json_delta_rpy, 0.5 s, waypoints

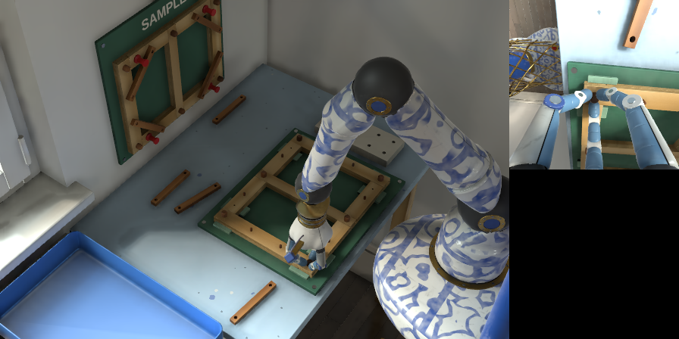R 363 112 32, -2 -1 -100, 91 -42 -1, 10, tips 0 -12 146, 11 6 146, -12 7 146. Base. Camera -116 966 1352, 41 -55 -72, -80 -59 0

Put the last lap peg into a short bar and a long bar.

{"arm": {"position": {"x": 0.0, "y": 0.0, "z": 0.1}, "grip": 0.15, "thumb": {"thumb_x": 0.0, "thumb_y": -8.8, "thumb_z": 0.2}, "index": {"index_x": 7.4, "index_y": 3.7, "index_z": 0.2}, "middle": {"middle_x": -6.6, "middle_y": 4.1, "middle_z": 0.4}}, "base": {"forward": 0.2, "left": 0.0, "turn_left": 0.0}}
